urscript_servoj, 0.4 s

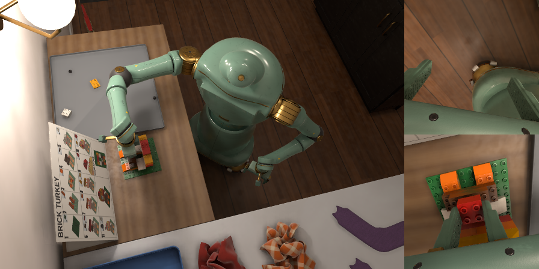R joints 120 38 -79 83 -137 137 37, 627 -238 898, 0 0 -100, -69 -73 1, 30. L joints -13 38 -12 130 53 -101 62, 286 292 495, 1 0 -100, -1 -100 0, 110. Torso joints 105. Base. Camera 962 141 2122, -41 -12 -90, -48 87 11
servoj([2.0969, 0.6711, -1.3726, 1.4433, -2.3948, 2.3843, 0.6538]) # right
rq_move(185) # right
servoj([-0.2211, 0.6712, -0.2084, 2.2638, 0.9311, -1.7624, 1.0887]) # left
rq_move(0) # left
set_torso([0.105])
set_base([0.000, 0.000, 0.0000])

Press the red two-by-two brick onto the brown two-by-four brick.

servoj([2.0824, 0.6671, -1.3682, 1.4453, -2.3968, 2.3727, 0.6650]) # right
rq_move(255) # right
set_base([0.000, 0.000, 0.0001])
